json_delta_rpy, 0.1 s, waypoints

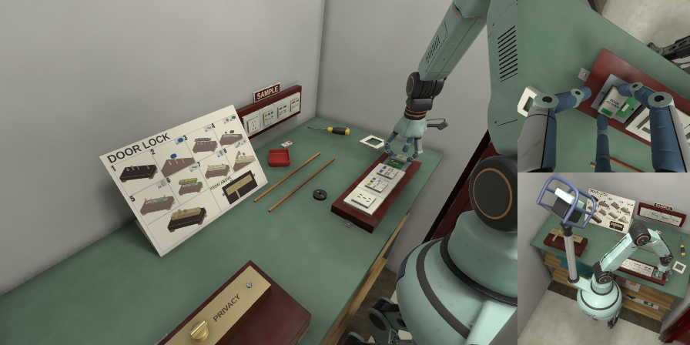R 278 -349 66, 0 -11 -99, -10 99 -11, 49, tips 0 -30 145, 31 14 146, -31 15 146. Base. Camera 27 482 547, 65 -47 -60, -63 -78 -6

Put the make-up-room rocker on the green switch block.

{"arm": {"position": {"x": 0.7, "y": -0.7, "z": -1.0}, "rotation": {"roll": -0.1, "pitch": -0.1, "yaw": -0.8}, "grip": 0.24, "index": {"index_x": -7.1, "index_y": -1.1, "index_z": -1.4}, "middle": {"middle_x": 6.9, "middle_y": -0.6, "middle_z": -0.9}}, "base": {"forward": -0.3, "left": -0.3, "turn_left": 0.0}}
